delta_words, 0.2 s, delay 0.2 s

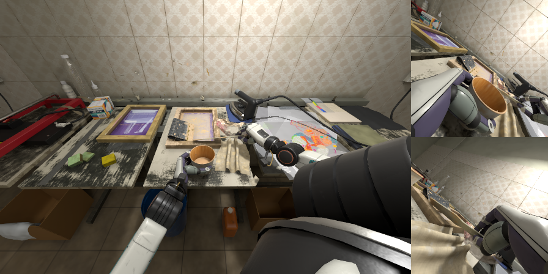R 159 409 487, -43 68 59, -40 -73 55, 0, tips 16 41 120, 23 59 122, 7 53 122, -8 29 72, -17 30 62. L -17 410 346, 77 26 58, 60 0 -80, 85, tips 15 1 122, 21 -101 120, 4 -97 122, -12 -94 119, -28 -94 102. Camera 469, 0 65 76, 100 0 0

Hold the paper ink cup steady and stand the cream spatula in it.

R left 15 up 68 away 37 tipaway 3 ccw 2 tipright 1t501514494i499494498m499490495r500499495l500500496 L right 0 close 15t501492501i500502501m500504500l500500500
